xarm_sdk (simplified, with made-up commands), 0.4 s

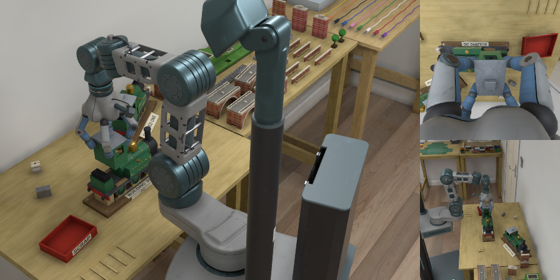R 452 -135 195, 0 0 -100, 87 49 0, 67, tips 0 -43 157, 44 0 157, 0 44 157, -43 0 157. Base. Camera -258 888 1121, 30 -74 -60, -93 -37 -1
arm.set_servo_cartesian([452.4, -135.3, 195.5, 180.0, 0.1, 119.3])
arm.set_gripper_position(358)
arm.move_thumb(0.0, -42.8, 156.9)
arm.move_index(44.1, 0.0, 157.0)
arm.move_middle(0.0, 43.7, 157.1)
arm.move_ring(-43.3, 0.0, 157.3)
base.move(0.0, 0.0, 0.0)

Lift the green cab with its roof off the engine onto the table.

arm.set_servo_cartesian([400.3, -90.1, 176.5, 180.1, -0.1, 119.4])
arm.set_gripper_position(278)
arm.move_thumb(0.0, -31.2, 153.9)
arm.move_index(23.6, 0.0, 151.3)
arm.move_middle(0.0, 23.0, 151.5)
arm.move_ring(-22.6, 0.0, 150.8)
base.move(-0.1, 0.0, 0.0)
